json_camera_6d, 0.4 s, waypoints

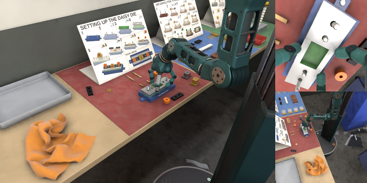R 106 -27 1074, -3 80 60, 67 46 -58, 65, tips 0 -48 152, 30 18 146, -33 19 151. Base. Camera 656, 3 -80 -59
{"arm": {"position": [0.106, -0.027, 1.074], "rotation": [0.740, -0.390, 0.547, 0.672, 0.461, -0.580], "gripper": 0.065, "thumb": [0.000, -0.048, 0.152], "index": [0.030, 0.018, 0.146], "middle": [-0.033, 0.019, 0.151]}, "base": [0.000, 0.000, 0.000]}

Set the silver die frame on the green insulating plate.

{"arm": {"position": [0.106, -0.026, 1.075], "rotation": [0.740, -0.391, 0.548, 0.672, 0.461, -0.579], "gripper": 0.067, "thumb": [0.000, -0.050, 0.152], "index": [0.031, 0.019, 0.148], "middle": [-0.035, 0.020, 0.152]}, "base": [0.001, 0.000, 0.000]}
